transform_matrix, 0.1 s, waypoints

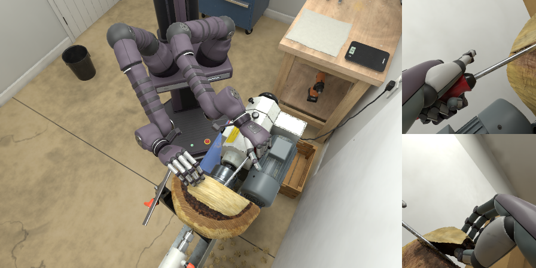R 833 -114 1271, 82 47 -33, 27 19 94, 23, tips 16 17 140, 22 57 140, 4 54 139, -12 53 136, -27 56 120. L 803 107 1185, 55 14 -82, -73 -40 -55, 0, tips 71 -110 88, 21 -23 66, 5 -26 55, -11 -25 51, -26 -27 64. Camera 1102 -148 2053, -47 9 -88, 24 97 -3
right matrix: -0.503 0.267 0.822 0.833 0.864 0.193 0.466 -0.114 -0.034 0.944 -0.327 1.271; gripper: 0.023; thumb: 0.016 0.017 0.140; index: 0.022 0.057 0.140; middle: 0.004 0.054 0.139; ring: -0.012 0.053 0.136; little: -0.027 0.056 0.120
left matrix: 0.404 -0.731 0.550 0.803 -0.907 -0.399 0.136 0.107 0.120 -0.554 -0.824 1.185; gripper: 0.000; thumb: 0.071 -0.110 0.088; index: 0.021 -0.023 0.066; middle: 0.005 -0.026 0.055; ring: -0.011 -0.025 0.051; little: -0.026 -0.027 0.064

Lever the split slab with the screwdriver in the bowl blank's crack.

right matrix: -0.506 0.256 0.824 0.831 0.861 0.200 0.467 -0.115 -0.046 0.946 -0.322 1.282; gripper: 0.009; thumb: 0.015 0.059 0.125; index: 0.020 0.041 0.133; middle: 0.004 0.046 0.135; ring: -0.012 0.052 0.136
left matrix: 0.406 -0.744 0.531 0.803 -0.910 -0.384 0.157 0.108 0.087 -0.547 -0.833 1.189; index: 0.021 -0.026 0.064; middle: 0.005 -0.028 0.056; ring: -0.012 -0.026 0.048; little: -0.026 -0.029 0.062
